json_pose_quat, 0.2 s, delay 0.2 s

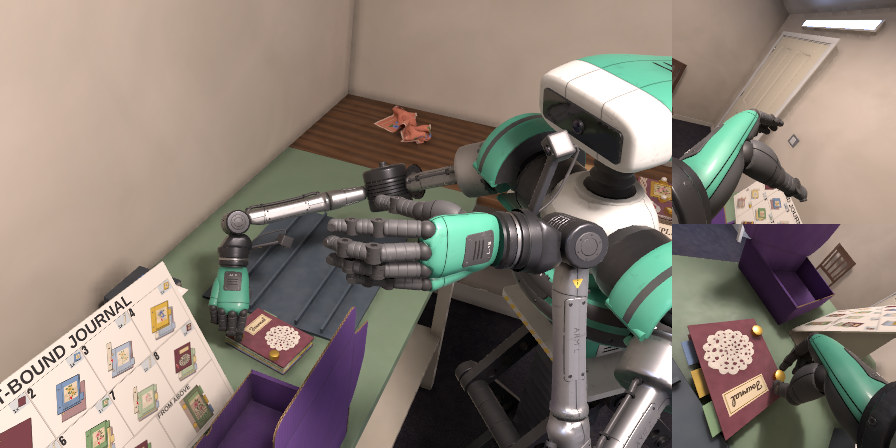R 566 -273 44, 1 0 -100, 25 97 0, 7, tips 15 31 124, 15 63 125, 7 44 74, -10 40 66, -21 39 59. L 500 179 610, 73 -67 -11, -68 -70 -22, 96, tips 15 12 123, 21 -106 124, 4 -106 125, -13 -107 122, -28 -104 102. Base. Camera 708 705 979, -27 -79 -56, -96 28 6
{"right": {"position": [0.566, -0.273, 0.044], "rotation": [0.005, 0.124, 0.992, 0.001], "gripper": 0.007, "thumb": [0.015, 0.031, 0.124], "index": [0.015, 0.063, 0.125], "middle": [0.007, 0.044, 0.074], "ring": [-0.010, 0.040, 0.066], "little": [-0.021, 0.039, 0.059]}, "left": {"position": [0.500, 0.179, 0.610], "rotation": [0.171, 0.658, -0.347, 0.646], "gripper": 0.096, "thumb": [0.015, 0.012, 0.123], "index": [0.021, -0.106, 0.124], "middle": [0.004, -0.106, 0.125], "ring": [-0.013, -0.107, 0.122], "little": [-0.028, -0.104, 0.102]}, "base": [0.000, 0.000, 0.000]}

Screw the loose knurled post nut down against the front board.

{"right": {"position": [0.566, -0.274, 0.041], "rotation": [0.005, 0.254, 0.967, 0.000], "gripper": 0.000, "thumb": [0.016, 0.044, 0.120], "index": [0.017, 0.049, 0.121], "middle": [0.007, 0.044, 0.069], "ring": [-0.010, 0.040, 0.061], "little": [-0.021, 0.039, 0.056]}}
